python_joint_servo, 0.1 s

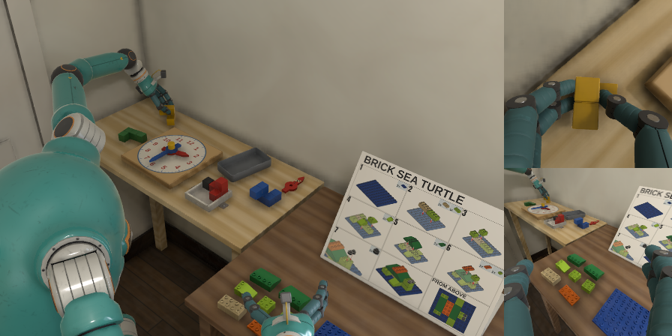R joints 32 60 42 103 -54 90 -143, 444 -342 225, 30 91 -28, 95 -28 13, 126, tips 0 -75 146, 12 74 147, -12 74 147. L joints 154 128 -141 56 -47 64 -158, 384 751 50, 53 -13 -84, -23 -97 0, 21, tips 0 18 145, 12 -20 146, -12 -20 146. Torso joints 337. Base. Camera 182 -974 1013, 24 78 -58, 96 -29 1
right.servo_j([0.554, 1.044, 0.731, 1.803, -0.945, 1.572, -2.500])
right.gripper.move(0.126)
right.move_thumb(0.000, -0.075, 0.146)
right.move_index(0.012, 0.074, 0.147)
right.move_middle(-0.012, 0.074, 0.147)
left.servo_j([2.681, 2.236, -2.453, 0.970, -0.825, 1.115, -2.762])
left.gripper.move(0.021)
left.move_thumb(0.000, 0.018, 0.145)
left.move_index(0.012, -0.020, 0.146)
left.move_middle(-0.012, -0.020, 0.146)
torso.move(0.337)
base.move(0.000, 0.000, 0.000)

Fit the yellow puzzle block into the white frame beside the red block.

left.servo_j([2.680, 2.236, -2.451, 0.971, -0.825, 1.115, -2.761])
left.gripper.move(0.006)
left.move_thumb(0.000, -0.010, 0.130)
left.move_index(0.012, 0.003, 0.136)
left.move_middle(-0.012, 0.003, 0.136)
